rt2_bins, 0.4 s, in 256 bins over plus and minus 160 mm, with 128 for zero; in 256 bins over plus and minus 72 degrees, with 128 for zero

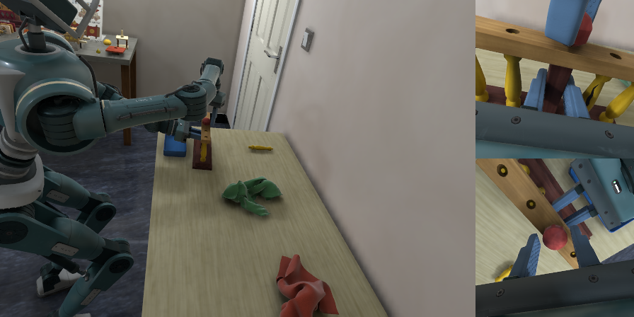R 547 -18 157, 0 0 -100, -64 77 0, 42. L 551 -20 82, 88 -44 -17, -44 -90 0, 23. Base. Camera 10 -951 696, 52 66 -54, 84 -51 17

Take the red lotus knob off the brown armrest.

0 128 128 130 129 128 99 157 128 128 128 128 128 128 253 128 128 128
